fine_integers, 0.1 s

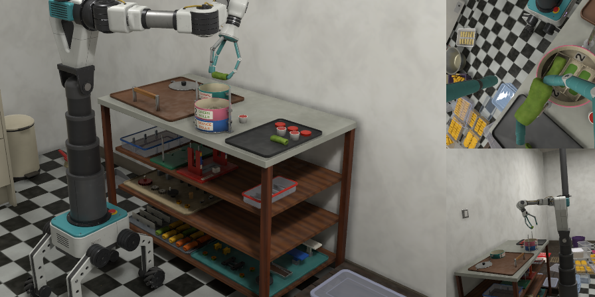R 380 -440 259, -47 -2 -89, 89 1 -47, 79, tips 0 -46 200, 40 23 200, -39 23 200. Base. Camera -1514 -2126 995, 69 61 -39, 66 -75 0
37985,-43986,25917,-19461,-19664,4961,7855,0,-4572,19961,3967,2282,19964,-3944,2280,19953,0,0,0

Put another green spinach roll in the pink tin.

39163,-38896,24893,-19297,-19706,4967,6355,0,-4591,19963,3610,2229,19933,-3600,2208,19938,8,-11,1
